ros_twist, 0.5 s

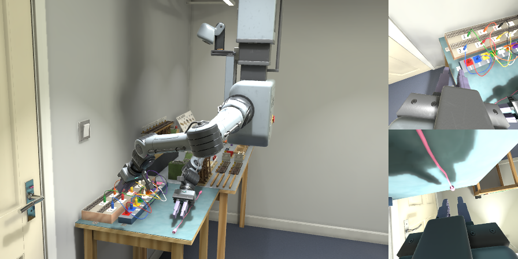R 266 216 56, 1 85 -53, -100 1 0, 22. L 468 338 197, 56 -31 -77, -49 -87 0, 22. Base. Camera -160 1652 735, 24 -95 -20, -97 -25 3

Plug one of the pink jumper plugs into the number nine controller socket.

right_twist: {linear: {x: 0.001, y: 0.078, z: -0.069}, angular: {x: 0.00, y: -0.01, z: 0.08}}
right_gripper: {position: 0.022}
left_twist: {linear: {x: 0.000, y: 0.000, z: 0.000}, angular: {x: 0.00, y: 0.00, z: 0.00}}
left_gripper: {position: 0.022}
cmd_vel: {linear: {x: 0.000, y: 0.000}, angular: {z: 0.000}}
